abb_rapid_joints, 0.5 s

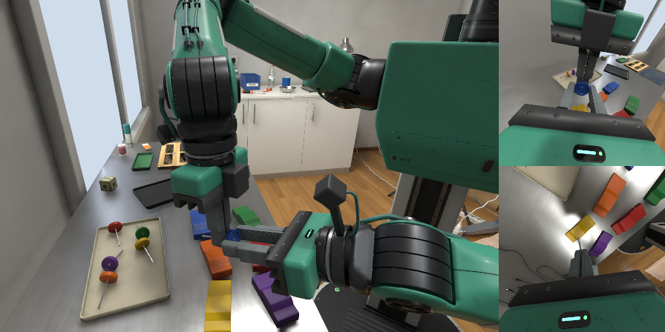R joints -55 138 47 99 118 -68 -53, 602 -265 975, -1 9 -100, -100 -8 1, 2. L joints 68 11 -76 86 -78 25 -36, 600 -236 978, 8 -97 -24, -100 -8 0, 29. Torso joints 577. Camera 862 -51 1238, -77 -49 -41, -55 84 2
T_ROB_R: MoveAbsJ [-55.1,138.0,47.3,98.6,118.0,-67.6,-53.4], vmax, fine, tool0;
T_ROB_R: g_MoveTo 1.8;
T_ROB_L: MoveAbsJ [67.9,11.1,-76.1,85.8,-78.0,25.5,-35.5], vmax, fine, tool0;
T_ROB_L: g_MoveTo 28.7;
Set_torso [577.1];

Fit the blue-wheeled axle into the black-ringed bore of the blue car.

T_ROB_R: MoveAbsJ [-55.1,137.9,47.3,98.5,118.0,-67.6,-53.5], vmax, fine, tool0;
T_ROB_R: g_MoveTo 47.6;
T_ROB_L: MoveAbsJ [67.8,11.0,-76.1,85.7,-78.0,25.5,-35.7], vmax, fine, tool0;
T_ROB_L: g_MoveTo 0.0;
